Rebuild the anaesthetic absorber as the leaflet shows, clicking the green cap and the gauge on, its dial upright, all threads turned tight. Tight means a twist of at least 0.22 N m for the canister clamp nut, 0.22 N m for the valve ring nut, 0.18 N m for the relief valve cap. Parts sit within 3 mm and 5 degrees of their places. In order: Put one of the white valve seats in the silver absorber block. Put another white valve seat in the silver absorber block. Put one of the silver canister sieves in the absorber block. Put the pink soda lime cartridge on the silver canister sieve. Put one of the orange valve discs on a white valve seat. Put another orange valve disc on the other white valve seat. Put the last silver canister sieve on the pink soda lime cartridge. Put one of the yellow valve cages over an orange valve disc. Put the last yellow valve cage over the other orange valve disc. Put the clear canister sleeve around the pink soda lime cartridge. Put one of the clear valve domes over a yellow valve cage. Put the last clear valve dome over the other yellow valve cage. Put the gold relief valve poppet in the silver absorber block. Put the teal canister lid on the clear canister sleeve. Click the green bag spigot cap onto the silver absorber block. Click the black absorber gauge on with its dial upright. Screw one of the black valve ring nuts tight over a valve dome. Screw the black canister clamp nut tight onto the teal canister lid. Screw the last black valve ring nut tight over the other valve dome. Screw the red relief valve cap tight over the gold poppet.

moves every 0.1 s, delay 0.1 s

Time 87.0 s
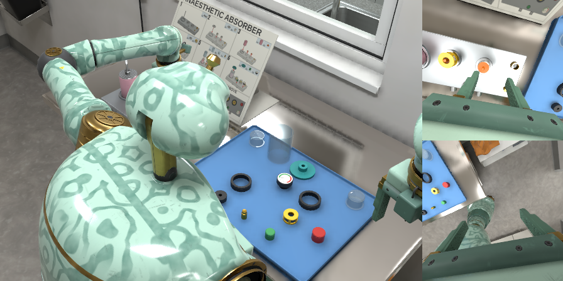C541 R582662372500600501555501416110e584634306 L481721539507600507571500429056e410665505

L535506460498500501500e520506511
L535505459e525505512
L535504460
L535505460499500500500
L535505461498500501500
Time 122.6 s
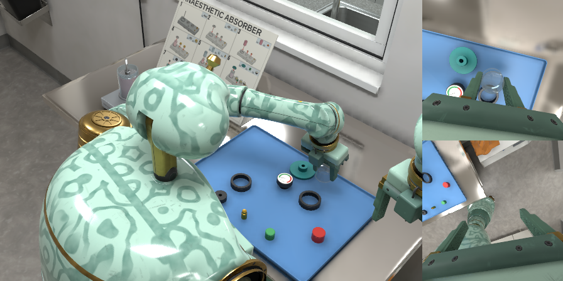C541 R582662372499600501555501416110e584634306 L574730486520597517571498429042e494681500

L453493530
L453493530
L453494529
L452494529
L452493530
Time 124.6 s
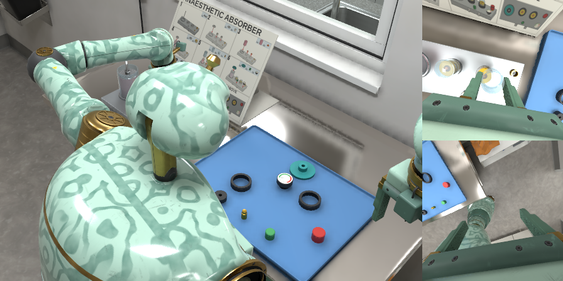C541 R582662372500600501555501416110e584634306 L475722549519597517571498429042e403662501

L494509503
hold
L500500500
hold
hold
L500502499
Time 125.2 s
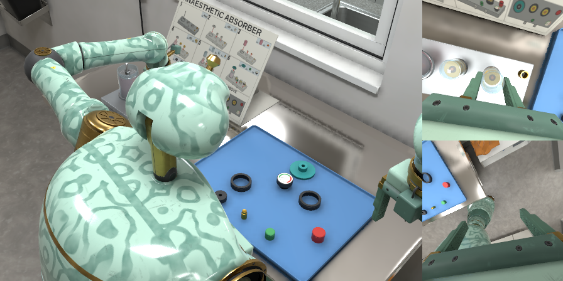C541 R582662372500600501555501416110e584634306 L474724550519597517571499430042e403662501

L500503499
L500504499
L500505500
L500505500
L500505500
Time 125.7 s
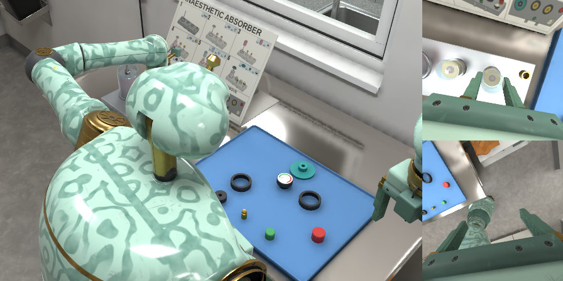C541 R582662372500600501555501416110e584634306 L474727550519597517571499430042e403663501

L500505499
L500505499
L500505500
L500505500
L499505500
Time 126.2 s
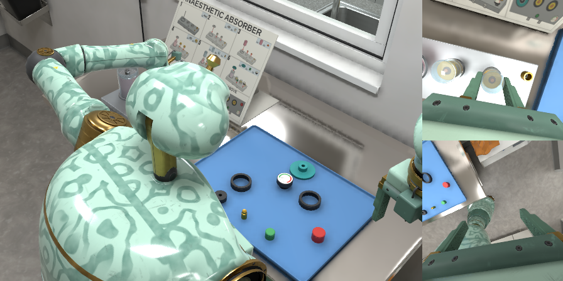C541 R582662372500600501555501416110e584634306 L474730550519597517571499430042e404663501

L499505500
L500504499
hold
hold
L500500500
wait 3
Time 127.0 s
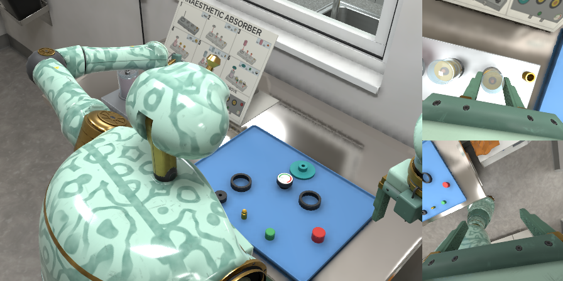C541 R582662372500600501555501416110e584634306 L474731550519597517571499430042e404663501

hold
L500500500500500500515
hold
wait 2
L500494500
L500485500
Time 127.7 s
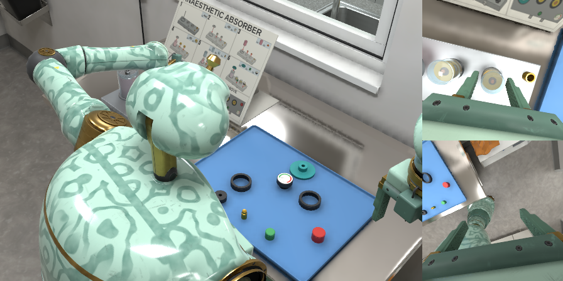C541 R582662372500600501555501416110e584634306 L474731550519597517571499430057e404663501

L500473498
L502461495
L508463485499500501471
L517479469498500502500
L524493458498500503500
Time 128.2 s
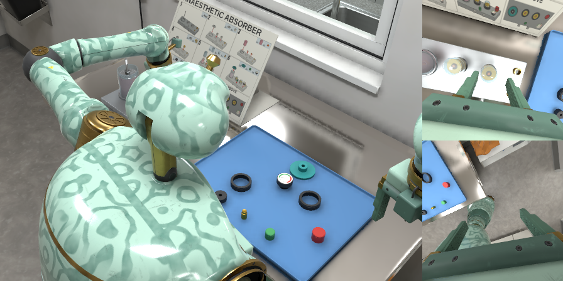C541 R582662372500600501555501416110e584634306 L477715545518597517571499430037e403661501

L526502454497501503500
L526506453497501502500
L525508453497500502500
L525509453497500503500
L526510454497500503500
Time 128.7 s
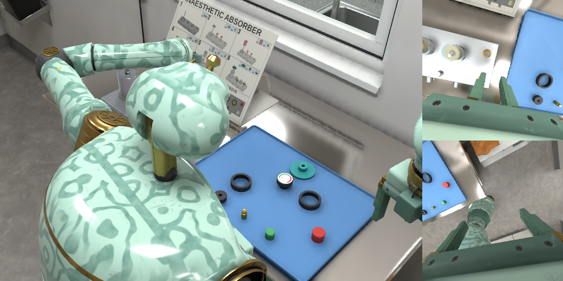C541 R582662372500600501555501416110e584634306 L490717520513598513571499429028e412666506

L526510454497500502500
L525510454497500502500e538513513
L525509454497500503500
L525509454497500503500
L525509455497500502500
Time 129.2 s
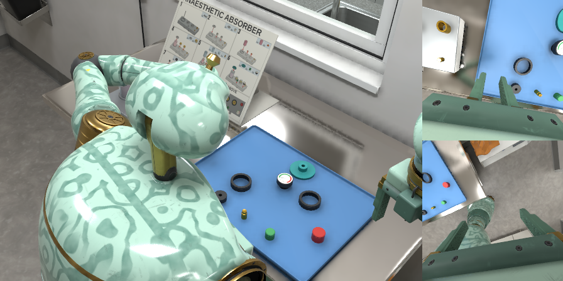C541 R582662372500600501555501416110e584634306 L505723494508599508571500430028e434675513

L525509455497500502500
L524510455497500502500
L524512454497500502500
L524513456497500502500
L522515460497500502500
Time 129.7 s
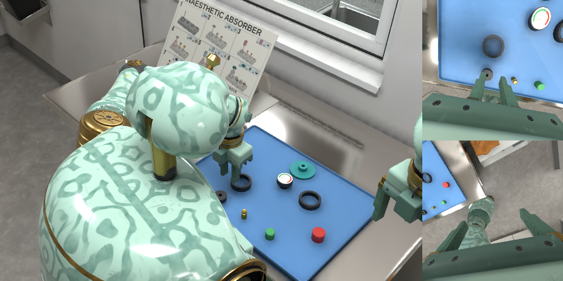C541 R582662372500600501555501416110e584634306 L518729469503600503571500430028e463681513

L517515468497500501500
L510514481
L504510491499500500500
hold
L500501500
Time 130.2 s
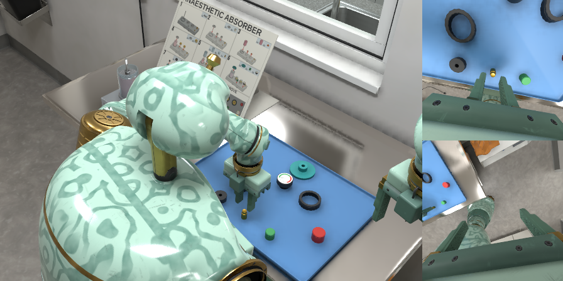C541 R582662372500600501555501416110e584634306 L525736457501600500571500430028e473686509

hold
hold
L499507500
L499513499
L499513500
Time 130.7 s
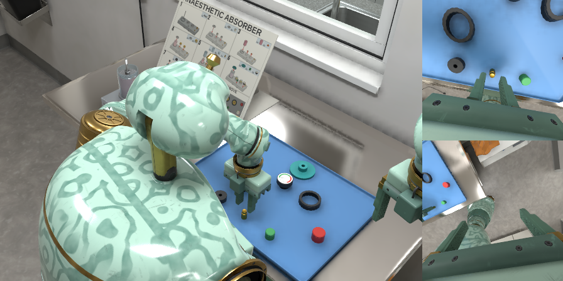C541 R582662372500600501555501416110e584634306 L525738457501600500571499430028e473688508

L500510500
hold
hold
hold
L499500500500500500471
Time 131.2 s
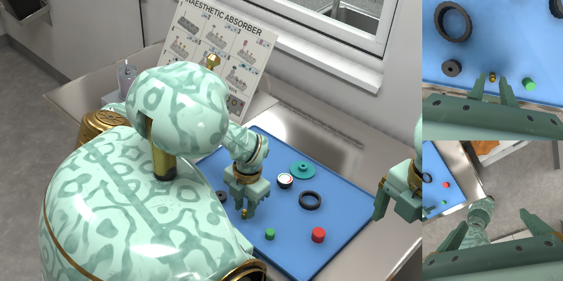C541 R582662372500600501555501416110e584634306 L525742457501600500571499430028e472690508

hold
hold
hold
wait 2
L498489505e497496503
L495479512
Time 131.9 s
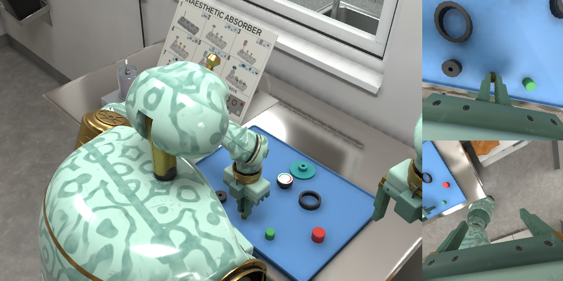C541 R582662372500600501555501416110e584634306 L525740458501600500571499430010e471689508

L489476526
L483477540
L480482546
L480486549
L480489550
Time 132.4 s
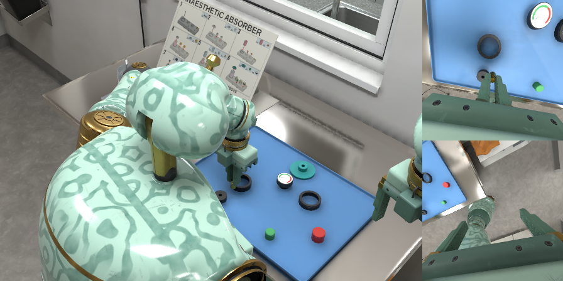C541 R582662372500600501555501416110e584634306 L516729479501600500571499429010e451679514

L479492550
L479493550
L479493550
L479493550
L479493550
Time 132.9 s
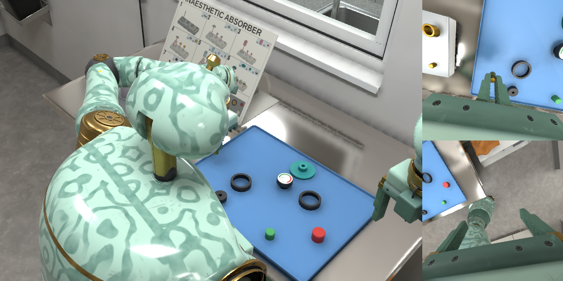C541 R582662372500600501555501416110e584634306 L505725507501600499571499429010e431674513

L480494550
L480496550
L480500547
L482502542
L487506530
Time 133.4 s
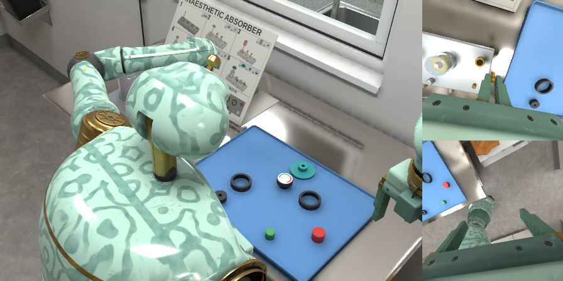C541 R582662372500600501555501416110e584634306 L494724533501600499571499430010e424671511

L494508516
L498505506
hold
L500500500
hold
hold
